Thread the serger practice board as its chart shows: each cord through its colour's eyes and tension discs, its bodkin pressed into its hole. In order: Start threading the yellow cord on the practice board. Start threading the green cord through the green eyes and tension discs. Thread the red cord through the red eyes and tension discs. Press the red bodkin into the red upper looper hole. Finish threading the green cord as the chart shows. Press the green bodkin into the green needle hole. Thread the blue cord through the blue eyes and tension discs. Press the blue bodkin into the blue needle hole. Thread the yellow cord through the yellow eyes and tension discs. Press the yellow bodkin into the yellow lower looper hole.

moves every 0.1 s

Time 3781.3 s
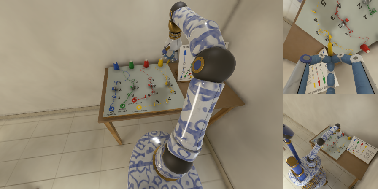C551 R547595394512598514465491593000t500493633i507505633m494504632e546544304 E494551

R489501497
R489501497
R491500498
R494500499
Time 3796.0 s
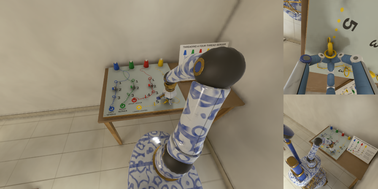C551 R552660359520597510502489599000t500493633i507505633m494504632e543540297 E494551

R500502500
hold
Rm503498498
hold
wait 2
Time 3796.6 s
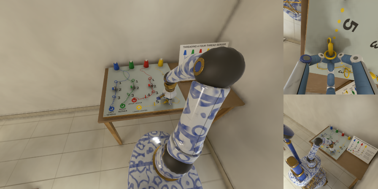C551 R552660359520598510502490599000t500494633i507505633m494504632e543540297 E494551

hold
hold
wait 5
R499499500501500499500
R499499499502500497500
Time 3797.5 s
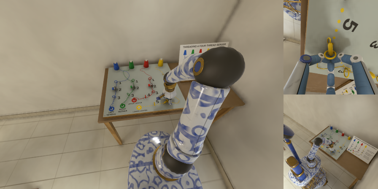C551 R552660359521597511501489599000t500494633i507505633m494504632e543540297 E494551

R499499499502500496500
R499499500502500496500
R499500500502500496500
R499500499502500496500
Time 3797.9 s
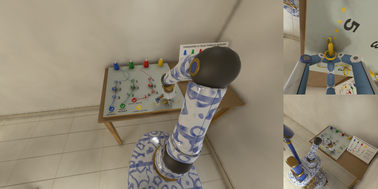C551 R552660359527595514501486599000t500494633i507505633m494504632e540539296 E494551

hold
R499499500501500499500
hold
hold
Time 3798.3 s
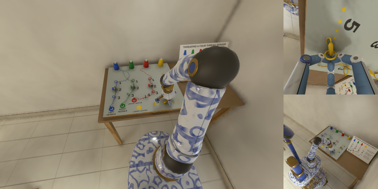C551 R552660359528595515500484599000t500494633i507505633m494504633e539539296 E494551

Ri496497497m504497498
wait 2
Rt500501499i498498499m502499499
Rt500499500i500499500m499500500
Rt500494500i505502500m495503500
Rt500492499m495503499
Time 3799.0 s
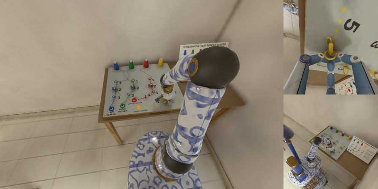C551 R552660359528595515500484599002t500492633i508505633m492505633e539539296 E494551

Rt500492499i505502499m496502500
Rt500494499i504502499
hold
Rm499500500
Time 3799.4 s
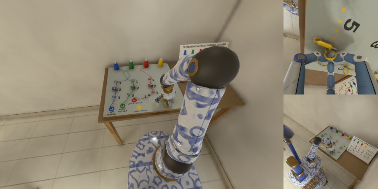C551 R552660359528595515500484599014t500484632i513508632m489507633e539539296 E494551

Ri501500500m500500499
Rt500503499i497498498m503498497
Rm503498498
hold
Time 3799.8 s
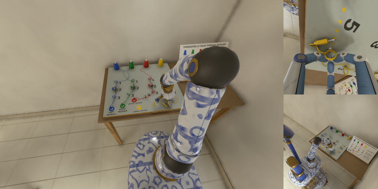C551 R552660359528595515500484599011t500485631i511507631m490506631e539539296 E494551

hold
hold
Ri499499500
hold
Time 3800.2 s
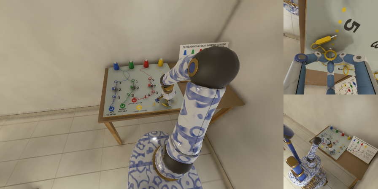C551 R552660359528595515500484599009t500486631i510507631m491505631e539539296 E494551

hold
hold
hold
Ri500499500
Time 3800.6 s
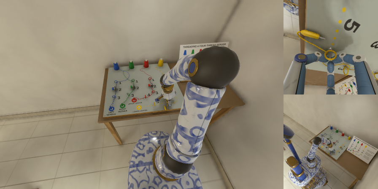C551 R552660359528595515500484599008t500486631i510507631m491505631e539539296 E494551

Rt500501500
Rm499500500
hold
Rm499501501
